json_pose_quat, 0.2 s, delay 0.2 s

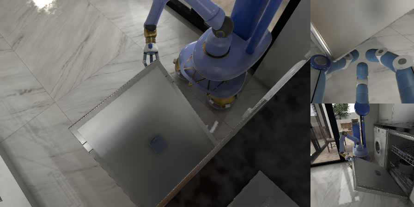R 430 -167 430, 60 67 -44, 51 -74 -43, 13, tips 0 -14 147, 12 7 146, -13 7 146. Camera 879 436 1574, -25 -34 -91, -74 67 -5
{"arm": {"position": [0.430, -0.167, 0.430], "rotation": [0.330, -0.836, -0.144, -0.414], "gripper": 0.013, "thumb": [0.000, -0.014, 0.147], "index": [0.012, 0.007, 0.146], "middle": [-0.013, 0.007, 0.146]}}

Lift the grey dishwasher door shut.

{"arm": {"position": [0.434, -0.113, 0.514], "rotation": [0.351, -0.829, -0.166, -0.403], "gripper": 0.014, "thumb": [0.000, -0.016, 0.146]}}
